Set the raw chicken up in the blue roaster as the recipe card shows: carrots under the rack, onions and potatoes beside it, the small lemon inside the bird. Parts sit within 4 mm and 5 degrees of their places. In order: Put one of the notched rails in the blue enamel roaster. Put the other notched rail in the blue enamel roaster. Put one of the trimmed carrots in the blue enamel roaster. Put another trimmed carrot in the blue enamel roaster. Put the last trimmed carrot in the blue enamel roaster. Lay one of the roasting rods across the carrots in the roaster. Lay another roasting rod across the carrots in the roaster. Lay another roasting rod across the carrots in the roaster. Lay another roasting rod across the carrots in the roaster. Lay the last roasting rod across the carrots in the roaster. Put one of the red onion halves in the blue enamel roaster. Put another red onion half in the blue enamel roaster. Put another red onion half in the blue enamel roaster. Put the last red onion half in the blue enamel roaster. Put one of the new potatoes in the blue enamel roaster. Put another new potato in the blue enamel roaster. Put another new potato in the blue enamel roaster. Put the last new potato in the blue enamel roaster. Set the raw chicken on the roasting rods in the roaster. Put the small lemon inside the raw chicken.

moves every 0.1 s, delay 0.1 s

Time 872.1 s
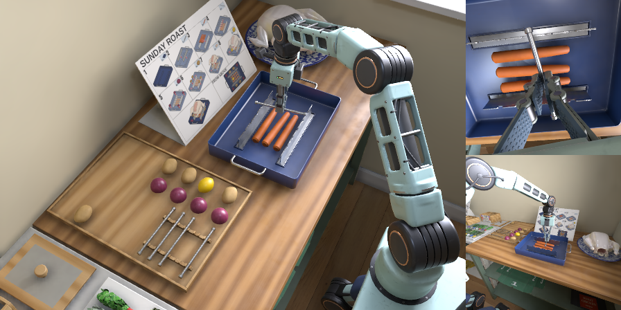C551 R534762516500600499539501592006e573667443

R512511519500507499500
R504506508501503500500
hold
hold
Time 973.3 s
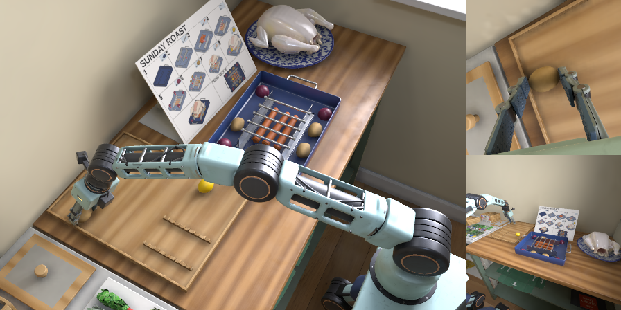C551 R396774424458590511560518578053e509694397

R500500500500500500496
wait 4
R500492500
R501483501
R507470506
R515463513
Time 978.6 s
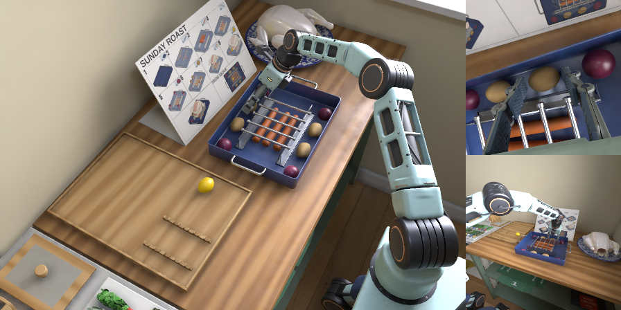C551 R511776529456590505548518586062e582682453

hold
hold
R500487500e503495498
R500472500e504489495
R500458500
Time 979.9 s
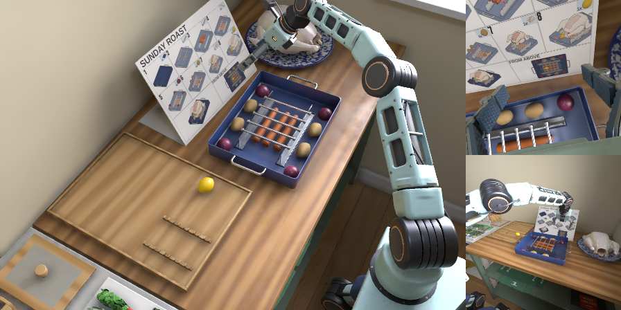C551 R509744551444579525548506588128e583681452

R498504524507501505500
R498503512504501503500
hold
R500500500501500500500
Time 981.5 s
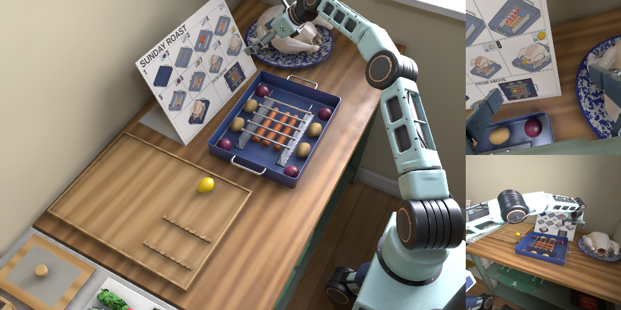C551 R516745574439573533548501588138e591689469

B501467499
B501464499
B500463500
B500463500
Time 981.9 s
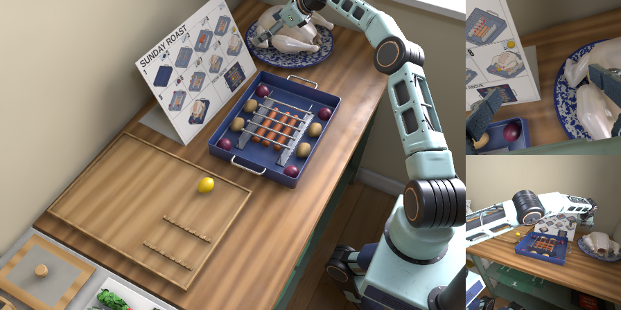C551 R523745586440573533548501588138e596689479

B500464500
B500464500
B500464500
B500466499
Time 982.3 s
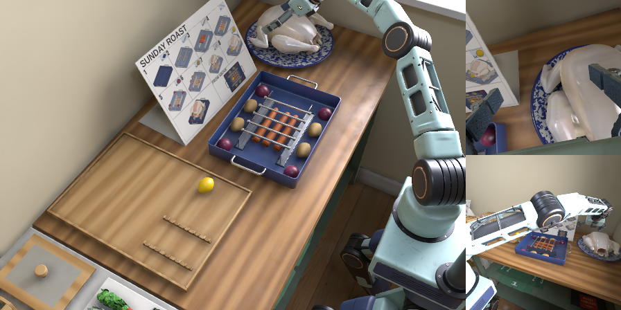C551 R531745600439573533548501588138e604689494

B500468499
B500471500
B500474500
B501477500
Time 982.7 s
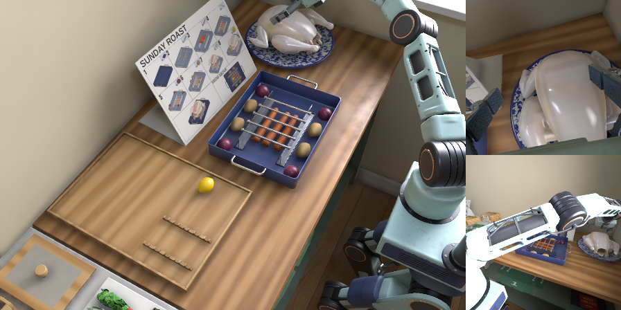C551 R539745614439573533548501588138e613689509

B501480500
B500484500
B500489500
B500493500
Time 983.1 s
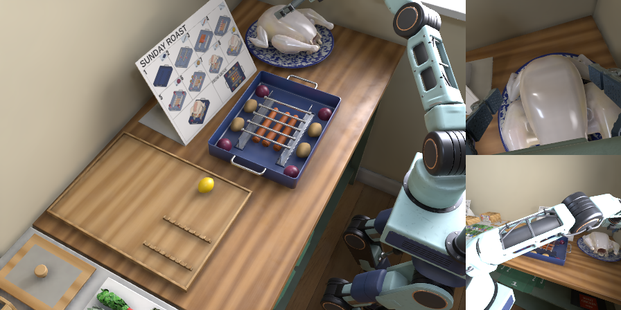C551 R542745620439572533548501588138e616689515

hold
hold
hold
hold
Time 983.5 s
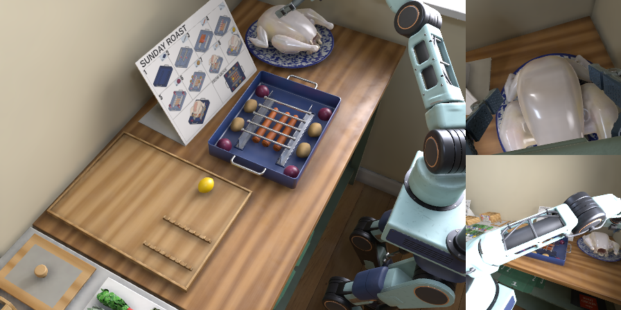C551 R542745620439572533548501588138e616689516

hold
R499511500
R497522501
R497531501500499500500
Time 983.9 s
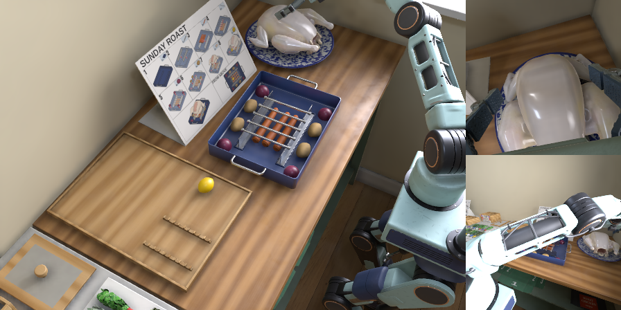C551 R542750621440573533548501588138e616691516

R497534501
R499529501
R499521500
R500513500
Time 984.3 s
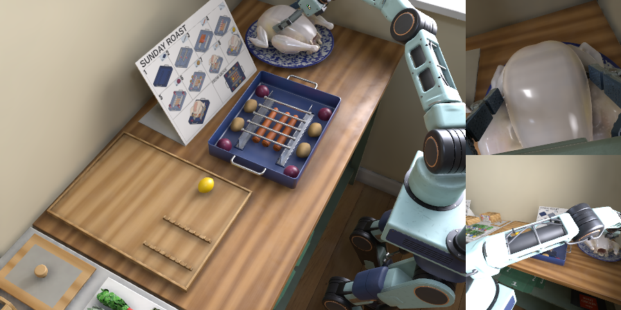C551 R541763621439572532548501588138e616697518

R501509500
R501508500
hold
R500508500499500499490
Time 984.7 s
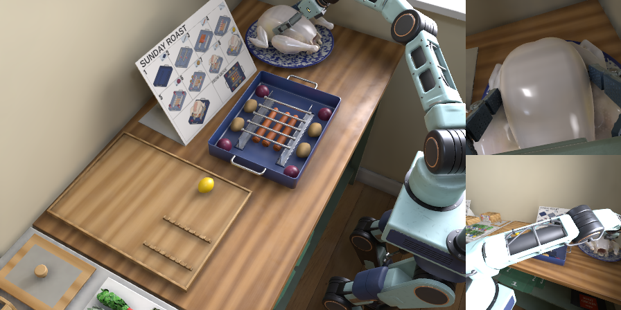C551 R541763621439572533548501588138e617697518

R500508500499500499490
R500508500500500500490
hold
R500508500499500499490
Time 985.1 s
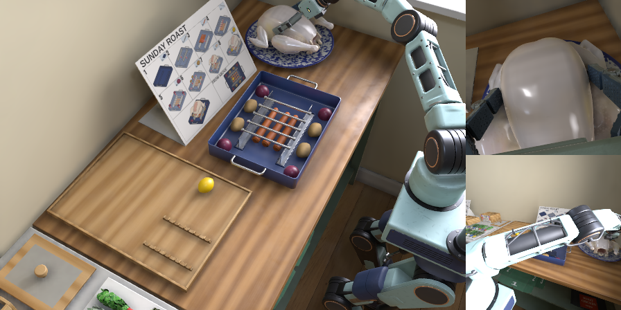C551 R541763621439572533548501588133e617697518

R500509500499500499490
R500509500500500499506
hold
hold
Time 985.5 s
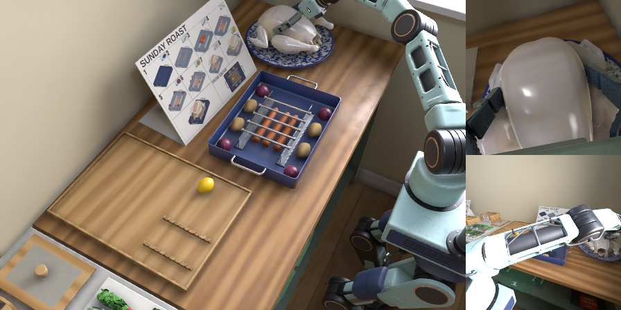C551 R541764621439572533548501588138e617697518

hold
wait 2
R500506500499499500490
R500506500499499500490
R500506500500500499490
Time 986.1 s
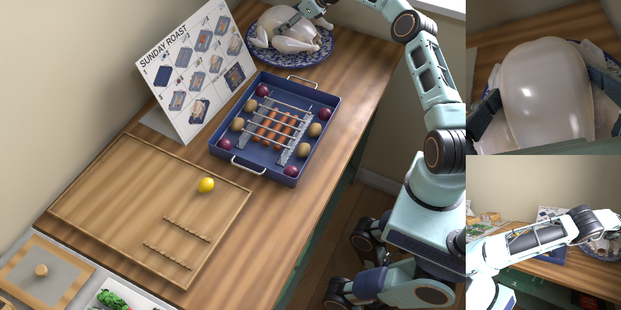C551 R541764621438572532548501588138e617698518

R500506500500500499500
R500507500500500500490
R500507501500500500490
R500507501500500499505
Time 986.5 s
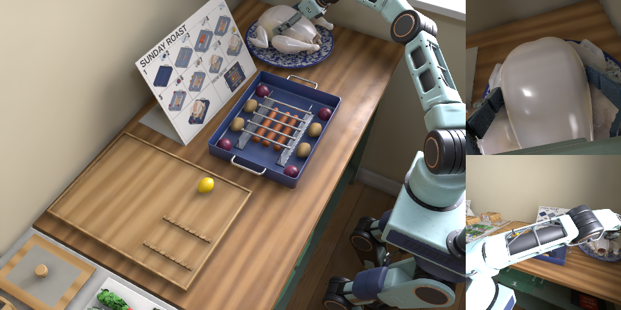C551 R541763621438572533548501588132e617697518

hold
R500507501
hold
hold
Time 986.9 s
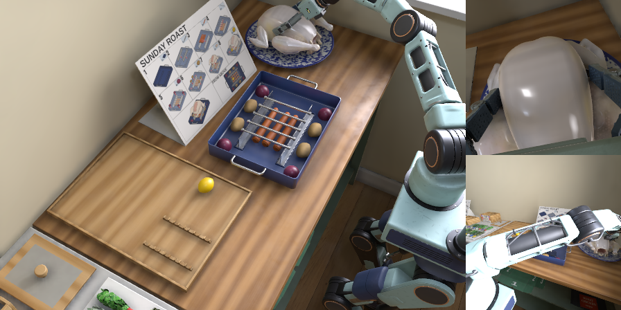C551 R541764621439572533548501588138e617697518

hold
R501504500499500500490
R501504500499500500490
R501504500500500499490
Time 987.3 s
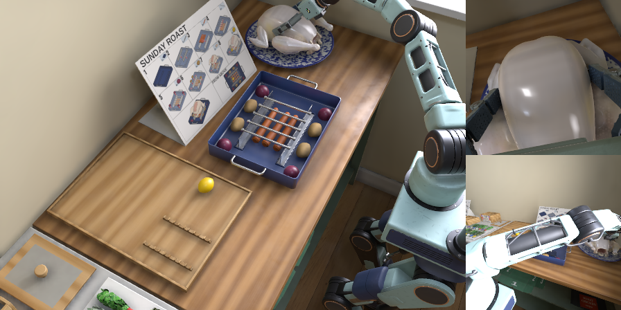C551 R541764621439572533548501588138e617698518

hold
R500505500500500499490
R500505501500500500490
R500505501500499500505
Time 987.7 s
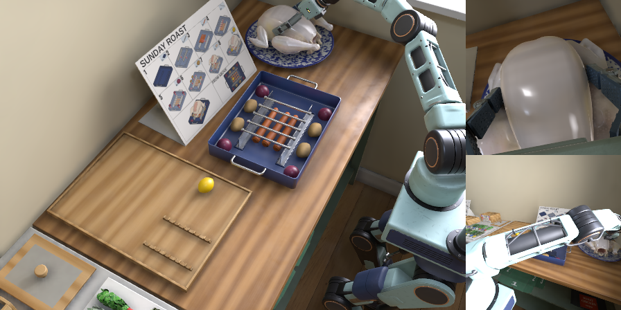C551 R541764621439572533548501588133e617697518

hold
hold
hold
R501502500
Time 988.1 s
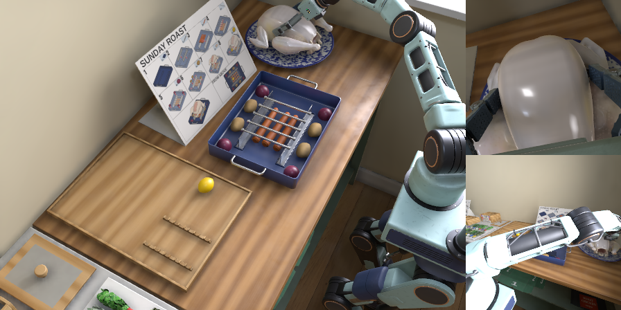C551 R541765621439572532547501588138e616698518

hold
R501501500500501499490
R501501501500501499490
R501501501500500500490
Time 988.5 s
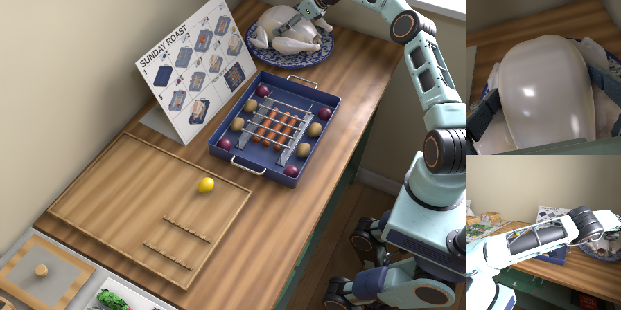C551 R541765621439572532548501588137e616698518

hold
R501502501501500500490
R501502501501500499490
R501502501500500499490
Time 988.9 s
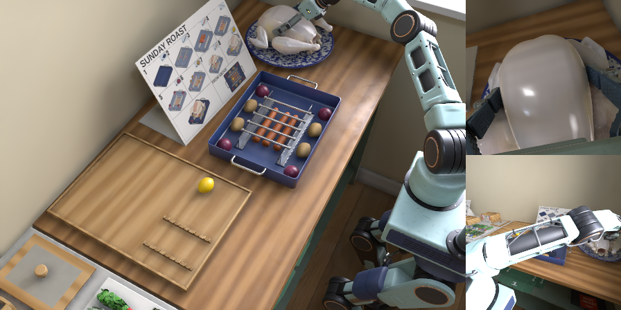C551 R541764621439572532548501588132e617698518

R501503501500500500490
hold
R500503501
hold
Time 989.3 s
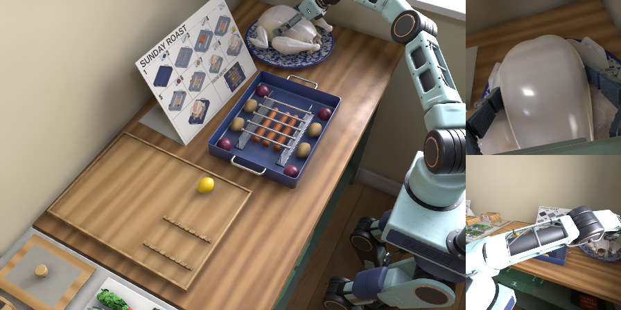C551 R541764621439572532548502588132e617698518

R500499501
R500493501
R501482500
R501469500501500501500
R500460501
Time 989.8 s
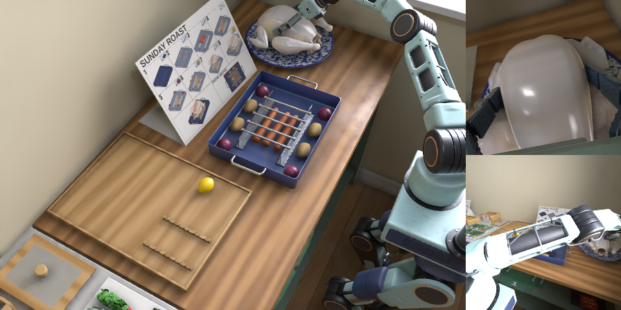C551 R541764621439573531547502588132e617697518

R502462499
R502477498500500500500
R502487499
hold
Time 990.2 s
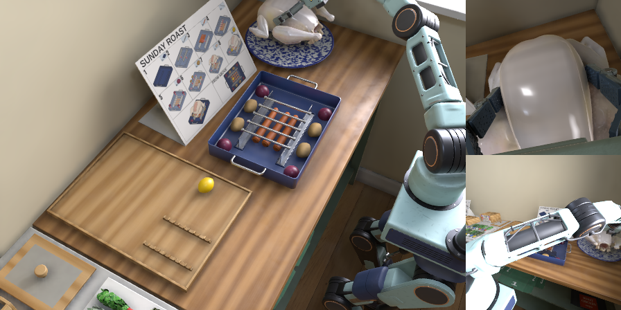C551 R541753621438572532548502588131e617692517

hold
hold
hold
hold
R502492497
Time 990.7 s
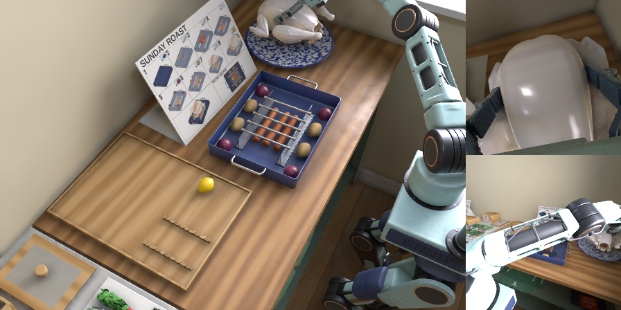C551 R541753621438572532548502588132e616692517

R502491497
hold
hold
hold
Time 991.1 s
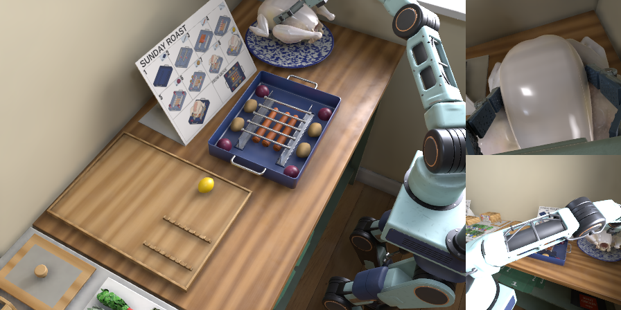C551 R541752621438572532548502588132e617692517

R503488496500502500500
R505483494500504500500
R509479491500507500500
R512481487500511499500
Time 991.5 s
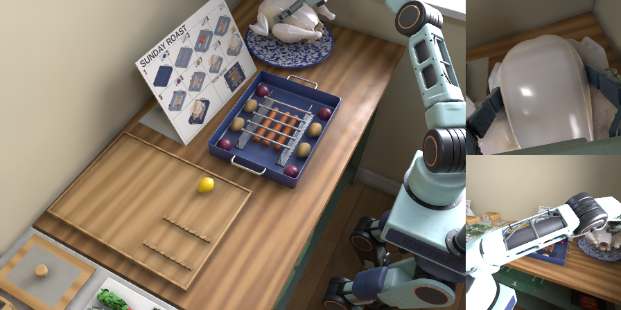C551 R542749620440572535552502586132e619684514

R513485483500514499500
R514488481500516499500
R515490482500517499500
R515490482500517499500
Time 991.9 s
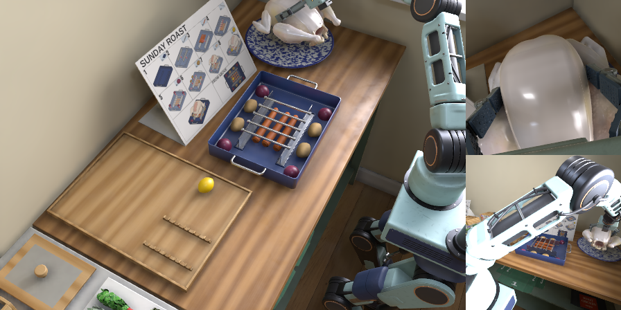C551 R546747614449572546568502573132e621669506

R514490482501517499500
R514491483501517499500
R513491482500517500500
R512490480500516500500
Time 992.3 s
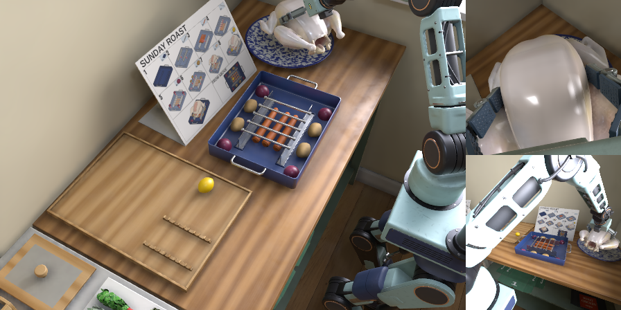C551 R553747606465573559586501551132e611655494

R508490474500517499500
R504490468500517499500
R497490462501515499500e456491455
R495491460501514499500e460495455
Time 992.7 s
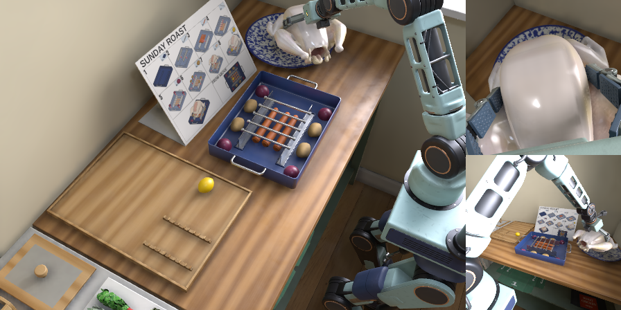C551 R556747593485573566598501522132e587648473

R492492457500513500500e463499453
R489492455500512500500e465502452
R487492454501511499500e469505451
R486492453501511499500e472508450
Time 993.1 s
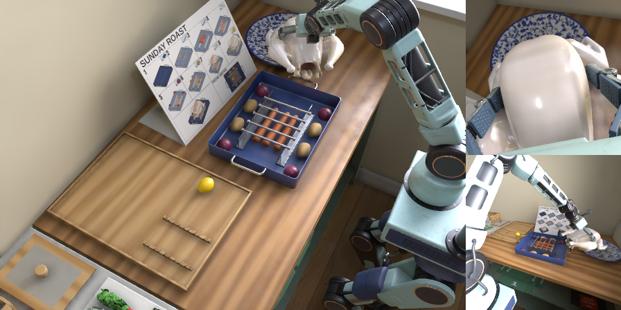C551 R553747577497573568600501504132e575648457

R485493452500510499500e478509452
R485493452500510499500e483510454
R485494452500510499500e485511455
R485494452501509499500e489512458
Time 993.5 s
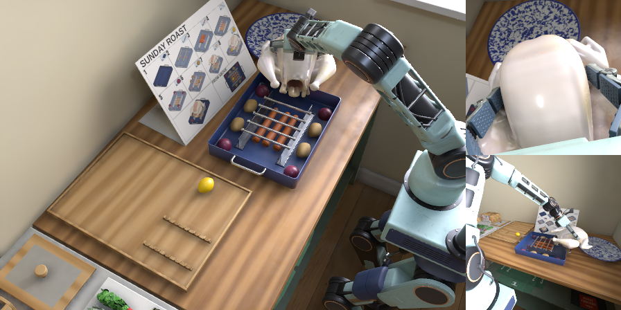C551 R545746553511573567599500484131e562654430

R485494452501509499500e492512460
R485493452500510499500e494513463
R484493452500510499500e496513467
R485494453501509499500e498512469
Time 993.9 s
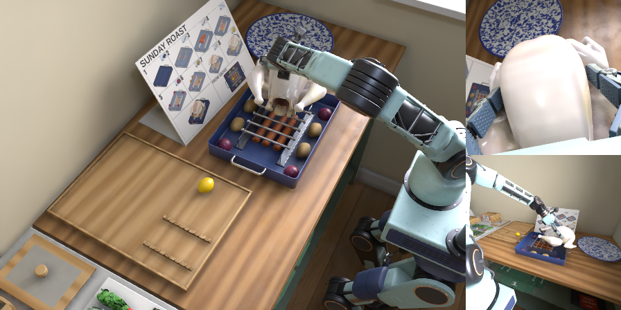C551 R539746535521573565595500470131e559658417

R486494456501508499500e498512473
R488494460500508499500e498511479
R491496470500506499500e499509486
R495498482501503499500e499506492
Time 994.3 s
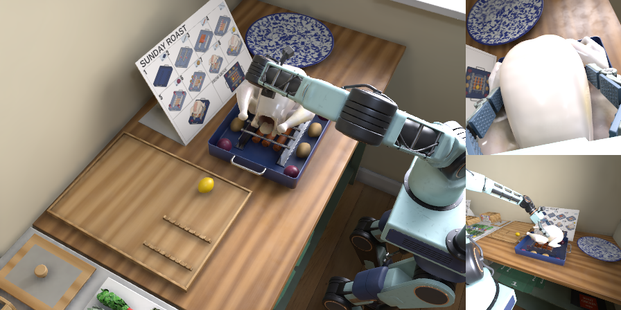C551 R532747514531573560589500455131e558664404

R499497492501501499500e499503497
R501495497e499501500
R501494499e500499501
R500494499500500500500e500499501
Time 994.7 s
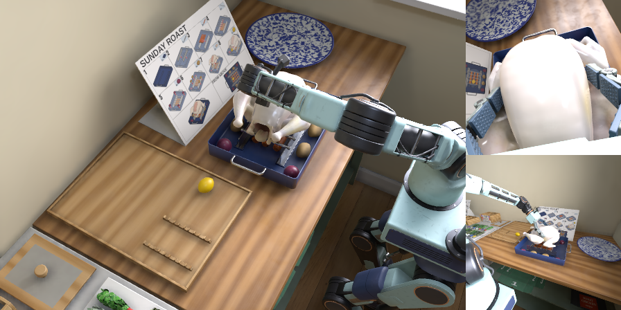C551 R531748511533573561588499453131e558665402

Re500499502
hold
hold
R501495499
R501496499
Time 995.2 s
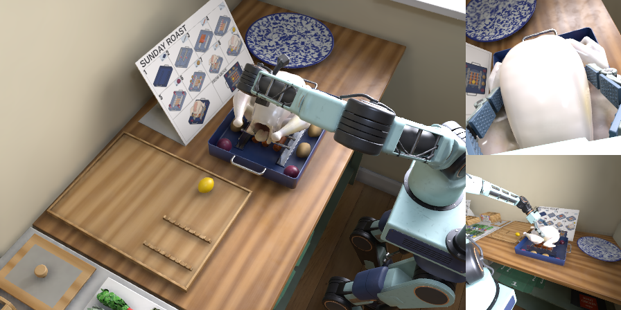C551 R531748511533572561588499453131e557666402

hold
hold
R500496499
R501499499500500501500
R502503500501499502500
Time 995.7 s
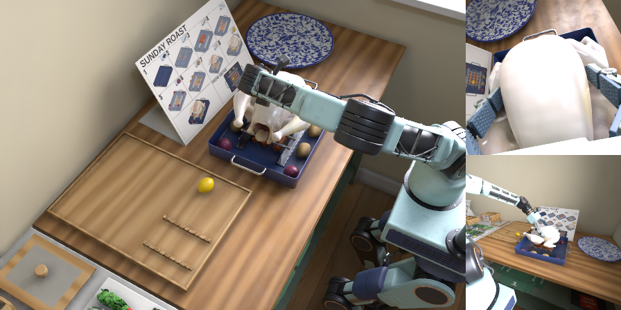C551 R531748511533572561588499453131e557666402

R503506500501499502500
R502506499
R501504499500500501500
R501501499
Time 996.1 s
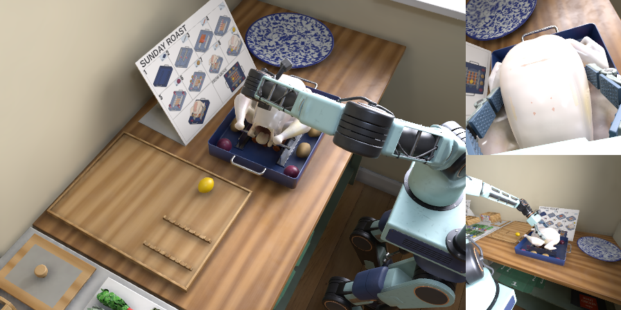C551 R532753512531572562589502454131e556667402

R501498498
R501500499500500500510
R500500499
hold
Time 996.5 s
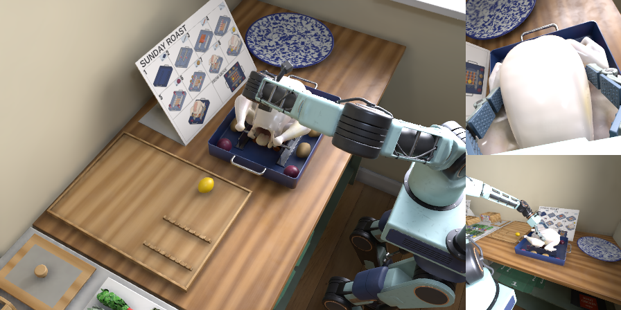C551 R533753512530572562589503454135e556667402

hold
hold
hold
hold
hold
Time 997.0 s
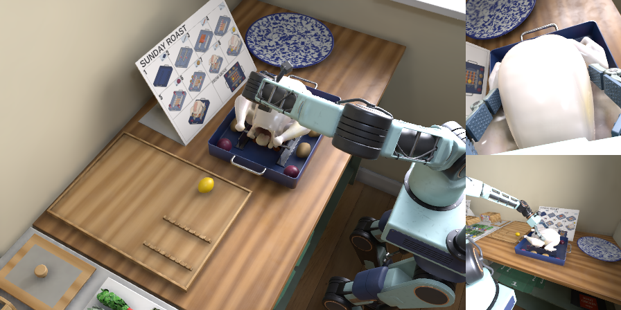C551 R532754512530572562589502454138e556668402

R500502499
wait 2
R500488500
R499472499500499500496
R498459499499496501497
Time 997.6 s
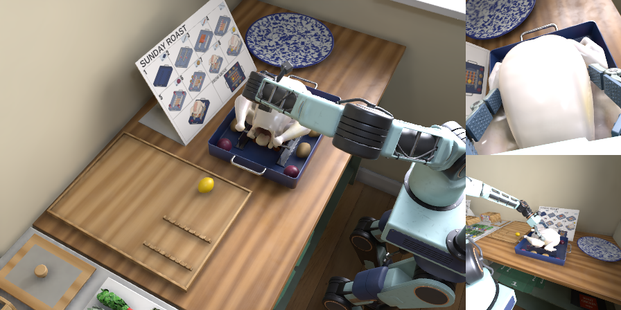C551 R532750512530572562589502454138e559665401

R497457497498491501493
R495468497497487501500
R492482496496484501492
R491493496495482501500
